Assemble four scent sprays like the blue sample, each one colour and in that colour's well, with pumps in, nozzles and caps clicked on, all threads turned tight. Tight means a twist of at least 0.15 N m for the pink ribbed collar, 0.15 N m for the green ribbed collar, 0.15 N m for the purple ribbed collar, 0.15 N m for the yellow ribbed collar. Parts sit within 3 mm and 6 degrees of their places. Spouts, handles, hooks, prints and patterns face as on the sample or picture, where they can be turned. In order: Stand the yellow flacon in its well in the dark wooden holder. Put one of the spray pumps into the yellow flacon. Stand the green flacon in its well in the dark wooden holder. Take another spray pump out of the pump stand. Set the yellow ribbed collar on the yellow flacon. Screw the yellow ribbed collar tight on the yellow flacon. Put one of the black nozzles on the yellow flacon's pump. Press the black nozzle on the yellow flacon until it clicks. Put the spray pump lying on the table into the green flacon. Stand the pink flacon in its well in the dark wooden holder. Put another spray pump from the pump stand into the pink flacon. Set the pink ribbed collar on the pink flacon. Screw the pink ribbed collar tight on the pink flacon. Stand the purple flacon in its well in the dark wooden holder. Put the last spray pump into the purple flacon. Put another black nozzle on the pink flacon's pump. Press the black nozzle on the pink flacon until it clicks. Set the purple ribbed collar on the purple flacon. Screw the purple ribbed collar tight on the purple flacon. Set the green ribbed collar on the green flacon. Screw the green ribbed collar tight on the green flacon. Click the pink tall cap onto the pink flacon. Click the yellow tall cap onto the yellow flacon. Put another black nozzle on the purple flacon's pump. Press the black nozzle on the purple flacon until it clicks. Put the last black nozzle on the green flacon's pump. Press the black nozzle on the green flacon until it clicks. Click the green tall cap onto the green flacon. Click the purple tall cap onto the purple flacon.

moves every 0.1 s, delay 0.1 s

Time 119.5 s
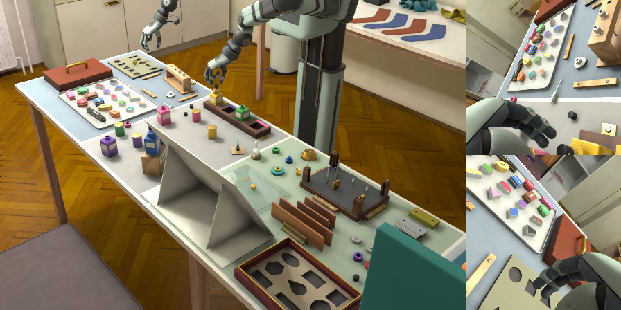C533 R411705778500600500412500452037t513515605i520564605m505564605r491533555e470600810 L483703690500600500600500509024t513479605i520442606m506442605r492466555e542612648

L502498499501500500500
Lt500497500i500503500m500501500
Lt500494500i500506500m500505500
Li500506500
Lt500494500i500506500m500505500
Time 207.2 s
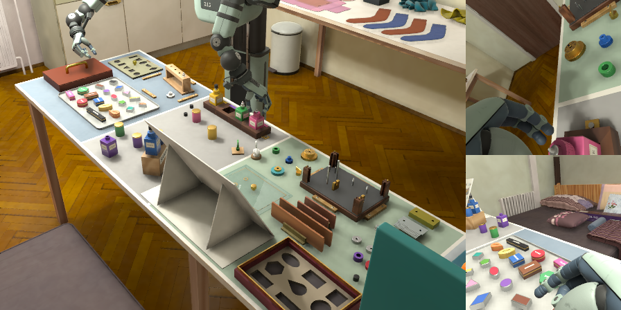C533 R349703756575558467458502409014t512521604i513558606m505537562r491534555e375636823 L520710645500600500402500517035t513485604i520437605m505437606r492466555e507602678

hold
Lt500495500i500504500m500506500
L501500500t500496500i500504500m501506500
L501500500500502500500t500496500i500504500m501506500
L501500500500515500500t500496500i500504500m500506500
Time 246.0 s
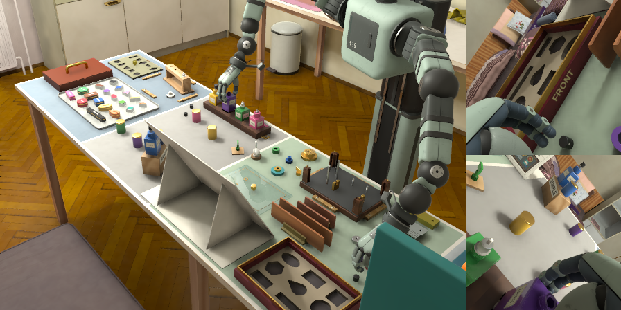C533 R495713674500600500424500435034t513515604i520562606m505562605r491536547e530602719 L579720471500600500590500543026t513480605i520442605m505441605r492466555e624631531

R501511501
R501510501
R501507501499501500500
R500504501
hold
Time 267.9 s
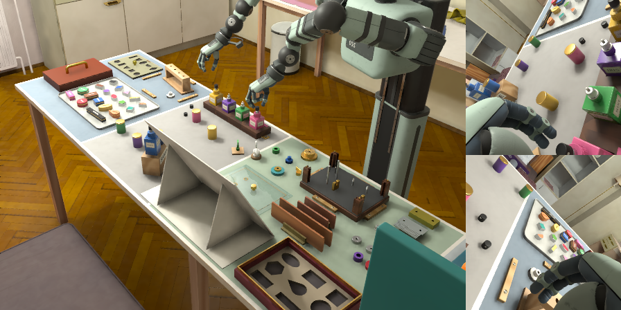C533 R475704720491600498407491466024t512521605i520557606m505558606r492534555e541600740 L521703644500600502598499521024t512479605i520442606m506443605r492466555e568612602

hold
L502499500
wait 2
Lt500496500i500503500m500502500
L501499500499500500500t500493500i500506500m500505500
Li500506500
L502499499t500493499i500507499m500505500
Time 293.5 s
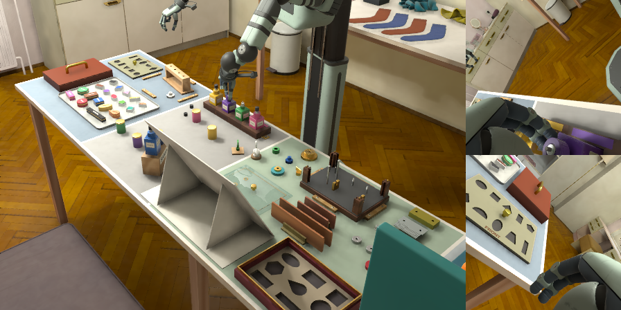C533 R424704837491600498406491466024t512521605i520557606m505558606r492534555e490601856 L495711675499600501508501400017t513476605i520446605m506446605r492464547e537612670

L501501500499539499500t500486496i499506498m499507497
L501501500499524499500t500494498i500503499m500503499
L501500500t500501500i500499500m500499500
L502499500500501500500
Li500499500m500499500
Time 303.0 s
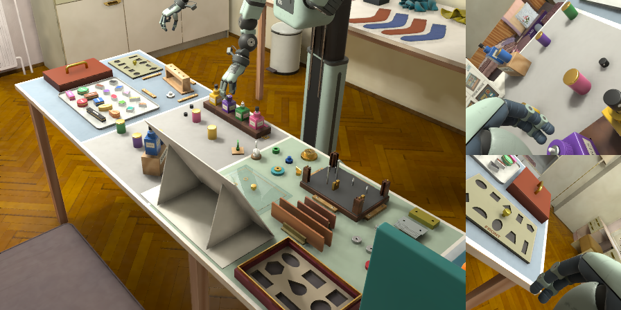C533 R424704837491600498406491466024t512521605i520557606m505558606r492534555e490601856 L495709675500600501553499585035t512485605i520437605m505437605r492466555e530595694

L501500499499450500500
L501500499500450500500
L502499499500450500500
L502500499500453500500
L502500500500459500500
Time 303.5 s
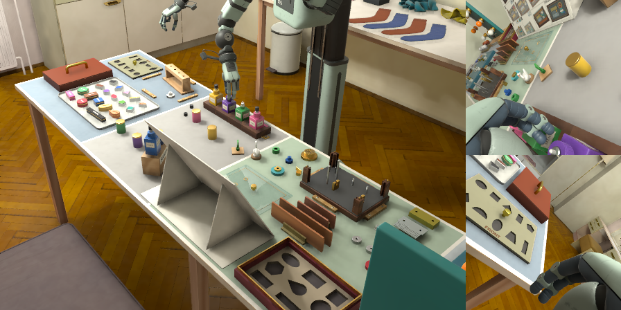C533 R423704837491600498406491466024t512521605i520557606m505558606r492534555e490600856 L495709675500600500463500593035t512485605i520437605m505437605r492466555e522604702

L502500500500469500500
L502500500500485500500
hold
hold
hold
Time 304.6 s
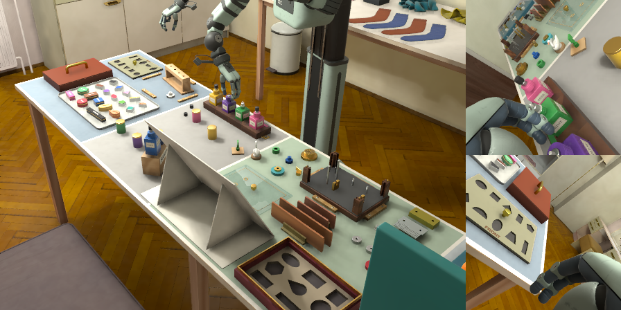C533 R424704837491600498406491466024t512521605i520557606m505558606r492534555e490600856 L495710674500600500432500573035t512485605i520437605m505437605r492466555e519611701

L502503501t500497500i500503500m500502500
L502505501t500494500i500505500m500505500
L501504501i500505500
Lt500495500i500505500m500505500
Lt500495500i500505500m500505500
L502499500501502501500t500495500i500505500m500505500
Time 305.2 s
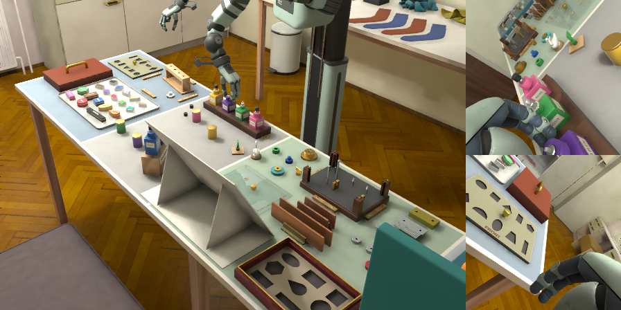C533 R423704837491600498406491466024t512521605i520557606m505558606r492534555e490600856 L495711675500600500432500573024t513479605i520442605m505442605r492466555e519612701

L502499499500514501500t500495500i500505500m500505500
L501499499500528500500t500498500i499501500m500501500
L501500499500540500500t500491498i499503499m500502499r500500499
L501500499500547500500t501484495i499506498m500505498r500500497
L502500500500549500500t501481493i499508497m499507497
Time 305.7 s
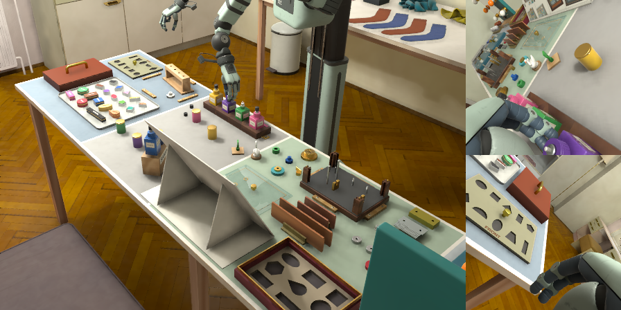C533 R424704837491600498406491466024t512521605i520557606m505558606r492534555e490600856 L495711675500600501465499594019t513477605i520446606m505446605r492466555e521606701

L501500499500549500500i499509497
L501500499500549501500t501482494i498511497m500509496r500500498
L501499499500548501500r500500498
L501499500500545500500m500509497r500500498
L501500499500541500500
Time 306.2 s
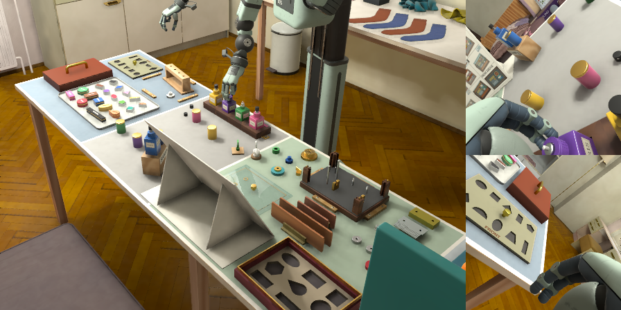C533 R423704837491600498406491466024t512521605i520557606m505558606r492534555e490600856 L496711675500600501554499584016t513475604i520446606m505446605r492466551e527597696

L501500499500539500500r500500498
L502500499500540500500
L501500499500541500500
L501500499500544500500t500482494r500499498
L501501499500548500500
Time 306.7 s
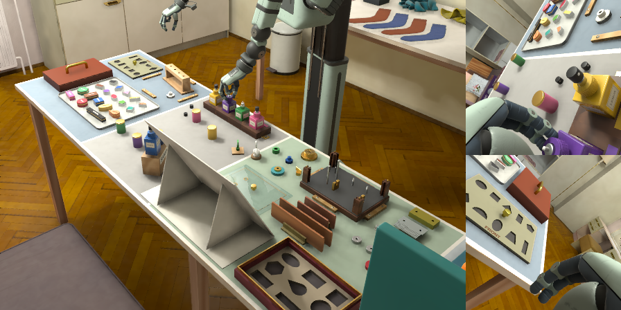C533 R424704837491600498406491466024t512521605i520557606m505558606r492534555e490601856 L496711675501600500597499523016t513475604i520446606m505446605r492466549e540596677

L501501499500550500500
L501500500500550500500
L502500500500550499500r500499499
L502500499500550499500
L501500499500550500500
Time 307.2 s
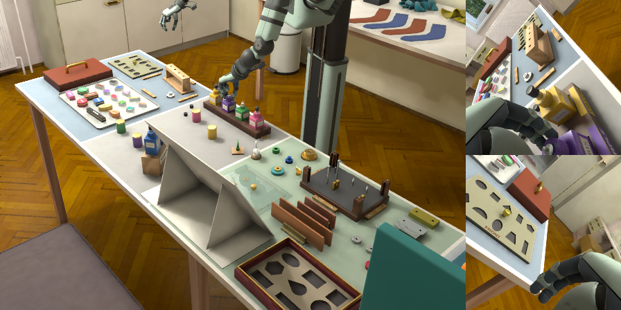C533 R424704837491600498406491466024t512521605i520557606m505558606r492534555e490601856 L495711675500600500577500436016t513475604i520446606m505446605r492465547e542603670

L501500499500549500500
L502500500500549499500
L502500500500548499500
L502500500500542500500
L502500500499535500500t500487496i499507497m500506497
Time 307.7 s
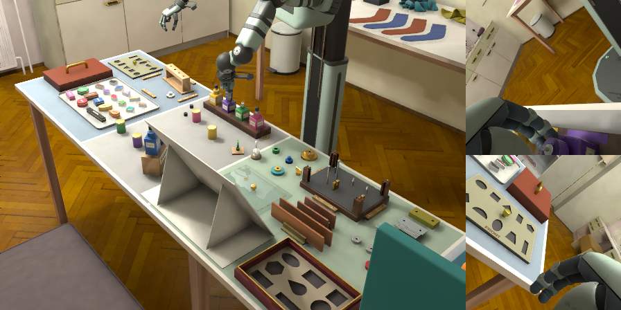C533 R424704837491600498406491466024t512521605i520557606m505558606r492534555e490601856 L495711675500600500494500400016t513475604i520446606m505446605r492464547e533617672

L502499500499520500500t500495499i500502499m500502499
L502499500500506500500t500501500i500499500m500499500
L502498500
Li500499500m500499500
L501496500t500500499i500499500m500499500
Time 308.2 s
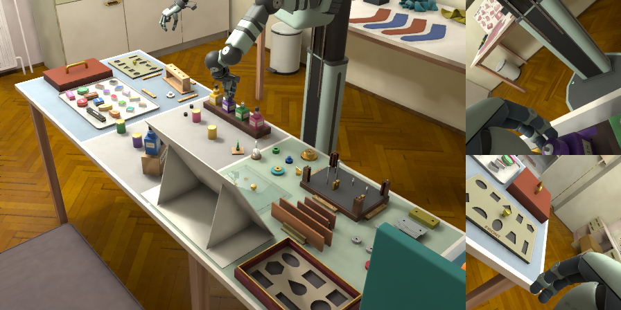C533 R424704837491600498406491466024t512521605i520557606m505558606r492534555e490600856 L495711675500600500461500408020t512477605i520445606m505445605r492464547e530622675

L501495500500497500500t500502500i500497500m500497500
L502496500500485500500t500507500i499493500m500493500r500501502
L502498500500471500500t500508500i500493500m500493500r500502505
L502499500500461500500t500505500i500495500r500502505
L502500499500454500500r500501505
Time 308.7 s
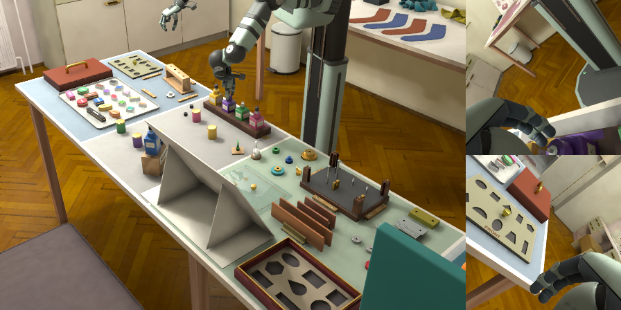C533 R423704837491600498406491466024t512521605i520557606m505558606r492534555e490601856 L495710675500600500483500401031t512483605i520439606m505439605r492465549e532617673

L502500500500451501500r500500504e519475491
L502499499500451501500r500500503
L501499500500452500500r500500502
L501499500500451500500
L501499500500451501500
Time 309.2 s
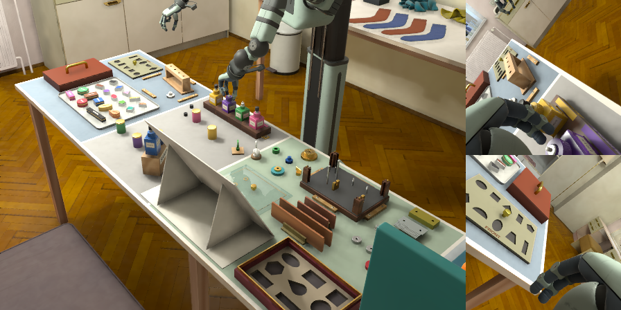C533 R424704837491600498406491466024t512521605i520557606m505558606r492534555e490601856 L496710675501600500568500427035t512485604i520437606m505437605r492466555e541603670

L500499499500451501500
L500500499500452500500
L501500500500452500500
L500499500499455501500
L500498500499459501500
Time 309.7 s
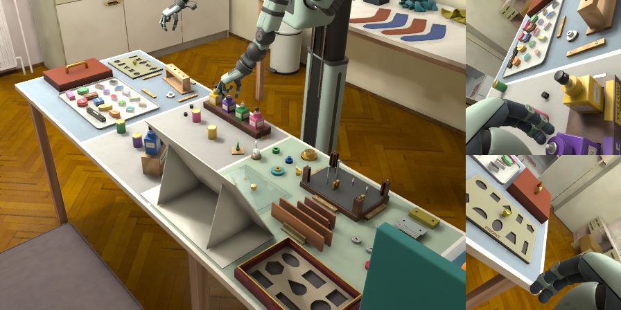C533 R424704836491600498406491466024t512521605i520557606m505558606r492534555e490601856 L496710675501600501599499511035t512485604i520437606m505437605r492466555e542595675

L500498500500460501500
L500499499500460501500
L501500499500460500500
L501500499500456500500
L501500499500452500500
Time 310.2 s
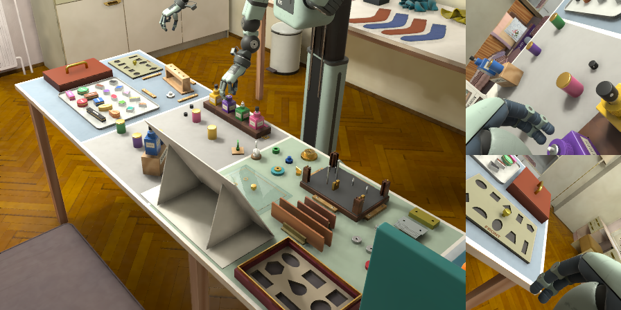C533 R424704837491600498406491466024t512521605i520557606m505558606r492534555e490601856 L496710675500600501564499577035t512485604i520437606m505437605r492466555e529595695

L501500499500450500500
L501499499500450500500
L502499499500450501500
L502500499500451500500
L502500500500457500500
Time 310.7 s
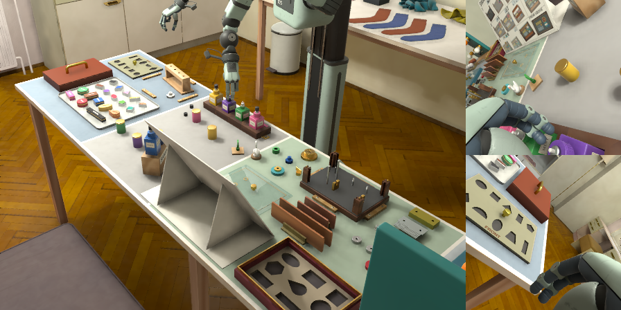C533 R423704837491600498406491466024t512521605i520557606m505558606r492534555e490600856 L495709675500600500477499597035t512485604i520437606m505437605r492466555e522603703

L502500500500465500500
L502500500501480500500
hold
L502500500500499500500
L502500500500500500500
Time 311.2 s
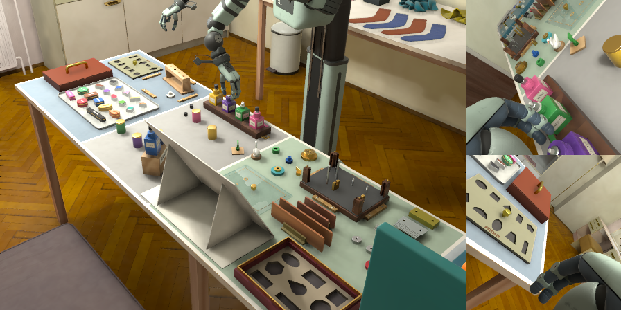C533 R423704837491600498406491466024t512521605i520557606m505558606r492534555e490600856 L495710675500600501431499573035t512485604i520437606m505437605r492466555e520610701

Lt500498500i500503500m501502500
L501503499t500495500i500506500m501505500
L502506499i500506500m500505500
L502504500499500500500t500495500i500506500m500505500
Lt500496500i500506500m500505500
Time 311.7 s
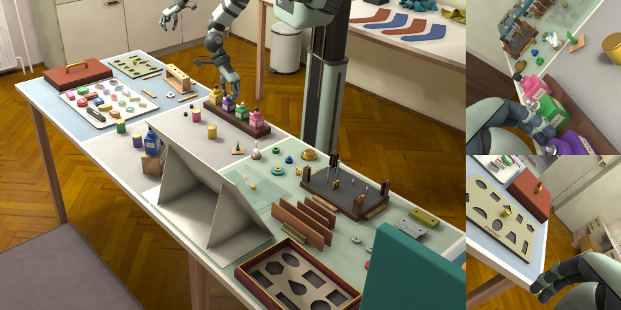C533 R424704837491600498406491466024t512521605i520557606m505558606r492534555e490600856 L496711675500600501431499573027t512481604i520442606m506440605r492466555e519611701

Lt500496500i500506500m500505500
L501499499500503500500t500496500i500507500m500505500
L501500499500515500500t500501500i499501499m500506500
L501500499500529500500t500498500i499504499m500501500
L502500500500540500500t501491498i499506498m500502498
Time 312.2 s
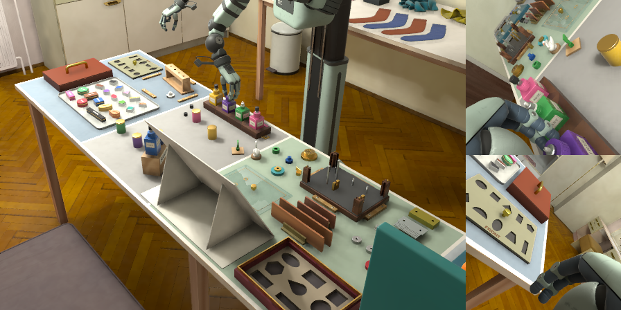C533 R423704837491600498406491466024t512521605i520557606m505558606r492534555e490600856 L495711675500600500439500579019t512479605i521447606m505447606r492466555e519610702

L501500500500546500500t501485496i499508498m500504498r500500497
L501499500500549500500m500505498
L501499500500549500500t500486496i498509497
L501500500500549500500m499506497r500500498
L501500499500548500500t500485496r500500498
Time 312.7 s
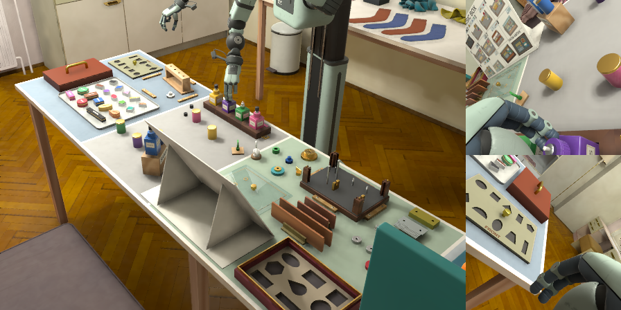C533 R424704837491600498406491466024t512521605i520557606m505558606r492534555e490600856 L496712675500600500520500598017t513477604i520447606m506447605r492466552e523600703

L501500499500544501500t501484495i498510497m500507497r500500498
L502500499500540501500t501482494r500500498
L502500499500539500500r500500498
L501500499500539499500i499511496r500499498
L501500499500540500500
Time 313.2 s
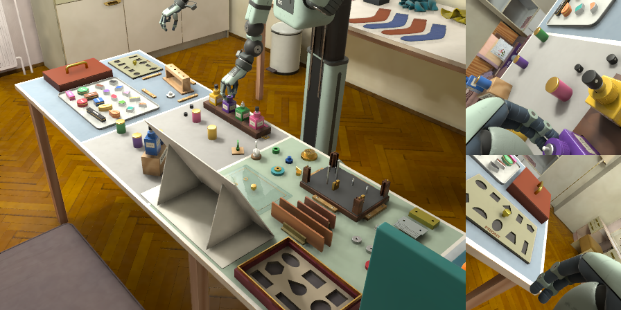C533 R424704837491600498406491466024t512521605i520557606m505558606r492534555e490601856 L496712675500600500585500552017t513476604i520447606m505447605r492466549e533595687

L501500499501544500500
L501500499501548500500
L501501499500550500500i497510497r500499499
L501501499500550500500
L501500500500550500500
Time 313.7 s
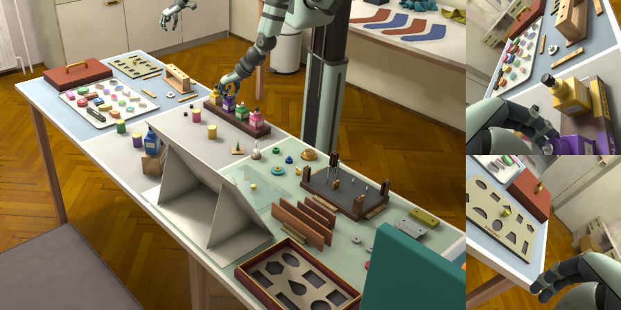C533 R424704837491600498406491466024t512521605i520557606m505558606r492534555e490601856 L495712675499600500596501470016t512477604i521448606m506447605r492465548e542600672

L502500500500550500500
L502500499500549500500
L502500499500549500500
L502500500499549499500
L502500500499548499500t502485496r500499499
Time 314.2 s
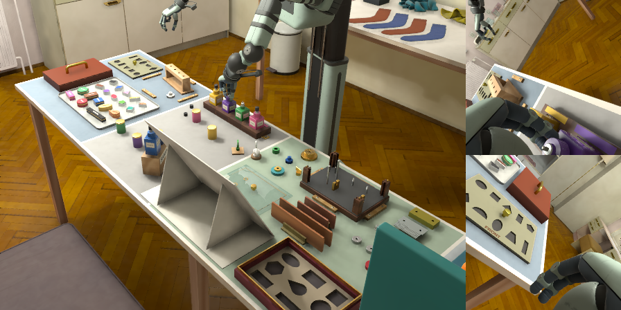C533 R424704837491600498406491466024t512521605i520557606m505558606r492534555e490601856 L495712675499600501531501405017t512476604i520447606m506447605r492464547e536612671

L502500500500543500500t502487496i499510497m499506497
L502500500500536500500t501491498i499507498m499505498
L502499500500521500500t500496499i499502499m500502499r500501500
L502499500500507500500t500499500i499499500m501499500r500501501
L502498500t500500499
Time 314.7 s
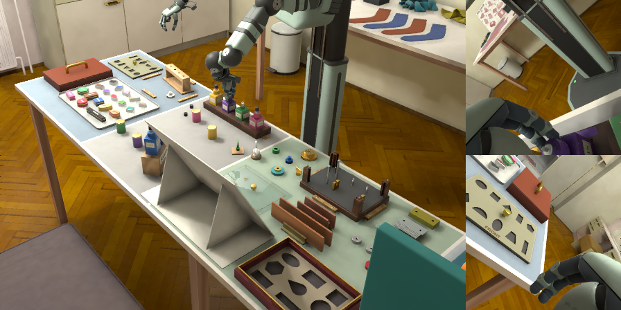C533 R423704837491600498406491466024t512521605i520557606m505558606r492534555e490601856 L495712675500600501462501408017t512478605i521448606m505447605r492464546e530623675

Li500499500m500499500
L501496500t500500499i500499500m500499500
L501495500500498500500t500502500i500497500m500497500
L502496500500487500500t500506500i500492499m500493500r500501502
L502499500500473500500t500508500i500491499m500492500r500501504
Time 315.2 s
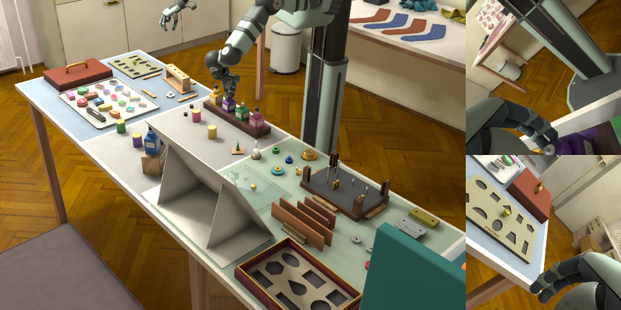C533 R424704837491600498406491466024t512521605i520557606m505558606r492534555e490601856 L495710675500600501462501408022t512479604i520445606m506445605r492464547e530622675

L502499500500461500500t500505500i500494499r500502505
L502499500500454500500t500501500r500501505
L502499499500451500500r500500504e517474492
L502500499500451501500r500500503
L501500500500452501500
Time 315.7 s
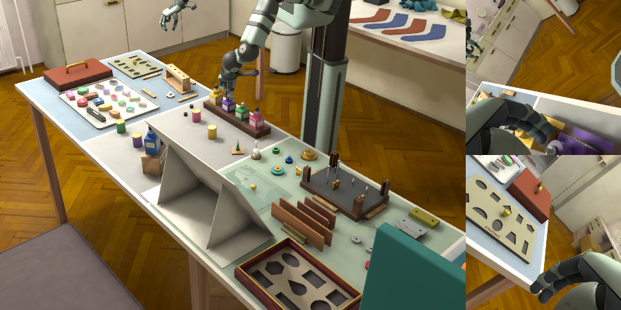C533 R424704837491600498406491466024t512521605i520557606m505558606r492534555e490601856 L496710675501600500534500406035t512485604i520437605m506437605r492466554e536610672

L501499500500451500500
L501499500500451500500
L501499499500451501500
L500499499500451501500
L500499500500452500500
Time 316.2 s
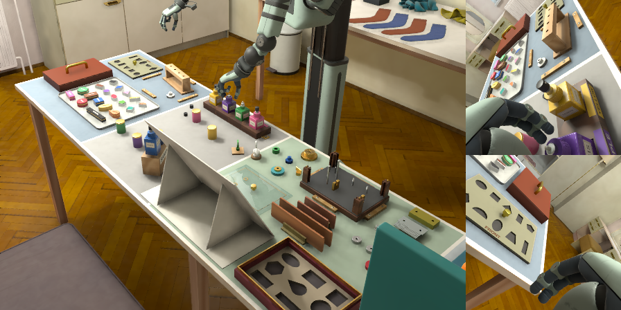C533 R424704837491600498406491466024t512521605i520557606m505558606r492534555e490601856 L496710675500600501596500472035t512484604i520437605m506437605r492466555e542598672

L500499500499455500500
L500499500499458501500
L500499500500460501500
L501499499500461501500
L501499499500460500500
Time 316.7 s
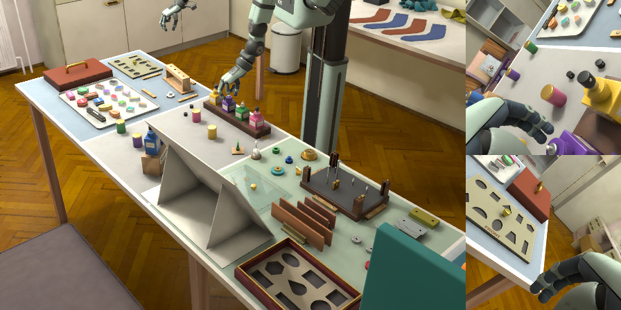C533 R423704837491600498406491466024t512521605i520557606m505558606r492534555e490601856 L496710675500600501585500552035t512484604i520437605m506437605r492466555e534594688

L500500499500456500500
L500500499500452500500
L501500499500450500500
L502499499500450501500
L502500499500450501500
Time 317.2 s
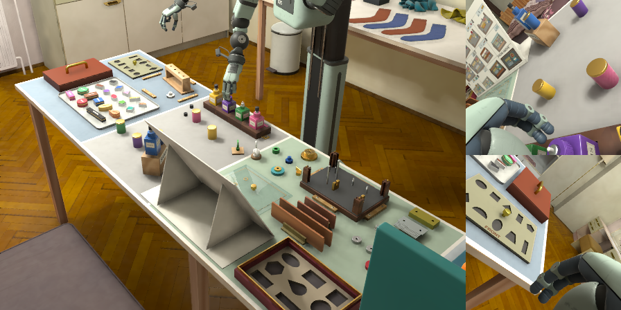C533 R423704837491600498406491466024t512521605i520557606m505558606r492534555e490601856 L495710675500600500517499599035t512484604i520437605m506437605r492466555e524599704

L502500499500451500500
L502500500500456499500
L502500500500464500500
L502500500501479500500
L502500500501492500500
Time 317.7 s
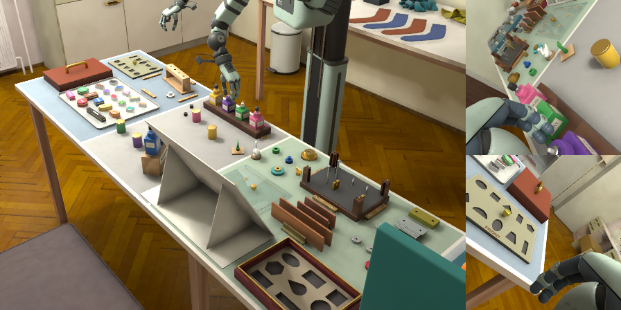C533 R423704837491600498406491466024t512521605i520557606m505558606r492534555e490600856 L495710675500600499437500578035t512484604i520437605m506437605r492466555e519609703

L502499500500499500500
hold
hold
hold
L501503498t500498500i500502500m500503500
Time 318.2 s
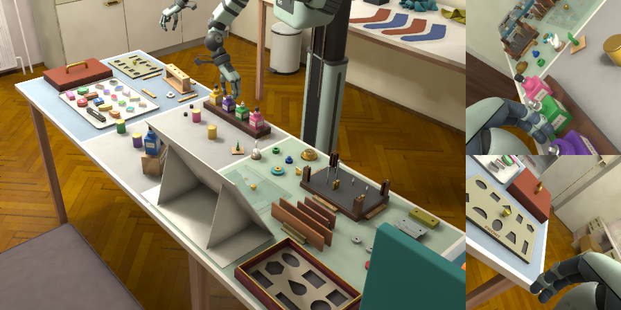C533 R424704837491600498406491466024t512521605i520557606m505558606r492534555e490600856 L496710675500600500432500573035t512484604i520437605m506437605r492466555e519610703

L500506498t500496500i500504500m500505500
hold
Lt500497500i500504500m500505500
Lt500497500i500504500m500505500
L502500499500503500500m500505500
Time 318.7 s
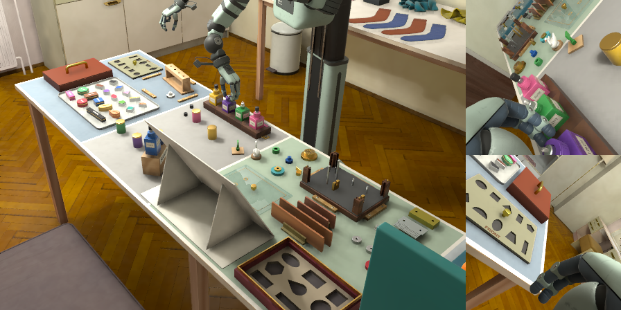C533 R423704837491600498406491466024t512521605i520557606m505558606r492534555e490600856 L495712675500600500432500573027t512481604i520441605m506442605r492466555e519612703

L502500499500515500500t500497500i500504500m500505500
L501499500500530500500t500497500i500504500m500505500
L501499500500542500500t500502500m499500500
L501500500500549501500t500502500i500504500
L501500500500551501500i500504500m500499499
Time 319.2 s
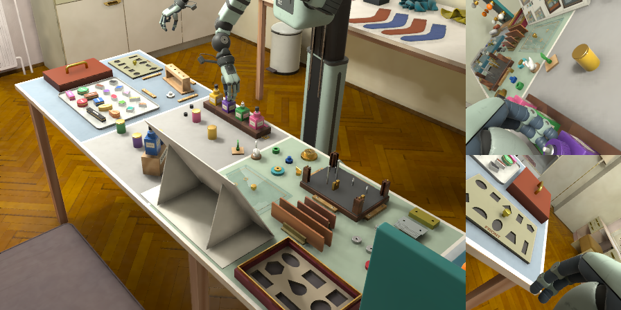C533 R424704837491600498406491466024t512521605i520557606m505558606r492534555e490600856 L495712674500600500467500594020t513479604i520446605m505447606r492466555e520606705

L501500499500551500500t500499500i500499500m500501499
L501500499500551500500t500492499i499501499m500504499r500500499
L501500500500551500500t501486497i499504498m500507498r500500498
L501499499500547501500t501483495i499508497m500508497r500500497
L502500499500542501500t500485496i499508498
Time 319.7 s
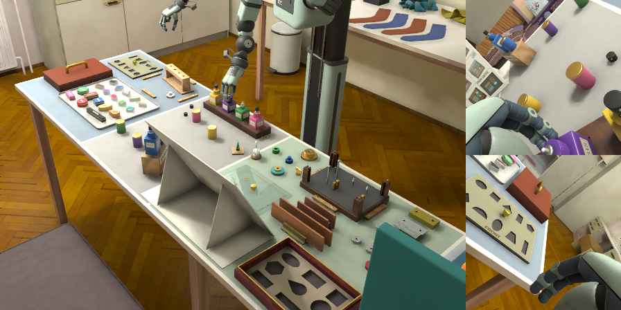C533 R423704837491600498406491466024t512521605i520557606m505558606r492534555e490600856 L495712675501600501560499580018t513478604i520447605m505448605r492466554e527597699

L501500499500540500500t500485496i498509498m500508497r500500498
L501500499500540500500r500500498
L501500499500541500500r500500498
L501500499500545500500r500500498
L501501500500549500500
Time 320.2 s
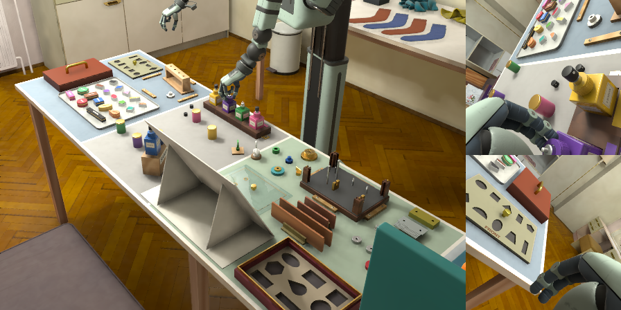C533 R424704837491600498406491466024t512521605i520557606m505558606r492534555e490601856 L495712675500600500599500516017t514478604i520448605m505448605r492466551e538596679

L501501499500552500500i499508497r500500498
L502500499500552500500
L502500499500547500500
L501500499500540499500t499487496i499506498m500507497r500499499
L501500499500525499500t500494499i500503499m500503499
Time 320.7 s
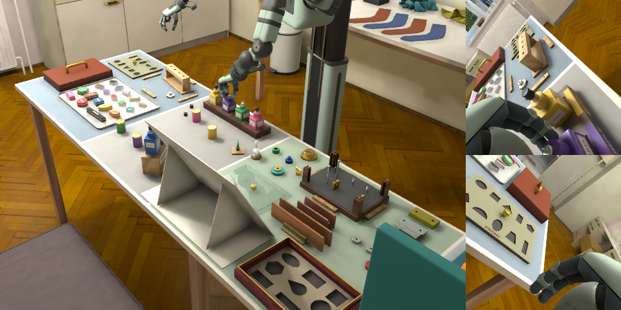C533 R424704837491600498406491466024t512521605i520557606m505558606r492534555e490601856 L495712675499600500571501430017t514478604i520448605m505448605r492466549e538605672

L502499500500509500500t500501500i499500500m500499500r500500501
Li500499500r500501501
L501498500m500499500
L501497499t500501500i500499500m500499500
L501495500500499500500t500502500i500498500m500498500
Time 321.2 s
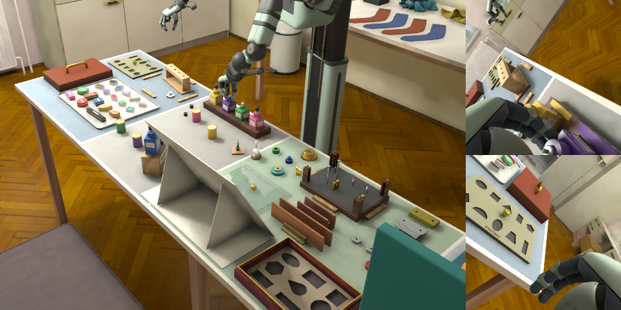C533 R424704837491600498406491466024t512521605i520557606m505558606r492534555e490601856 L495712675500600500554501416021t514480604i520447605m505447605r492466549e537608672

L501496500500488500500t500506500i500492500m500492500r500500501
L501498500500473500500t499506500i500491500m500491500r500500504
L502499500500460500500t499504500
L502499500500453500500t499500500r500500504
L501499500500450500500r500500503
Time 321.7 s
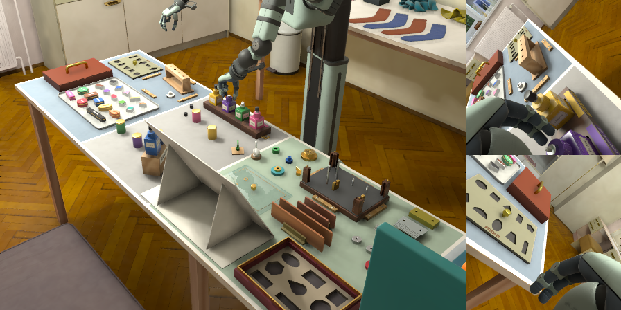C533 R424704837491600498406491466024t512521605i520557606m505558606r492534555e490601856 L495710675500600500581500441035t513485604i520438605m505438605r492467552e540602672

L500499500500450501500
L500499499500455501500
L501499499500462501500
L501499499500477501500
L501499500500491500500
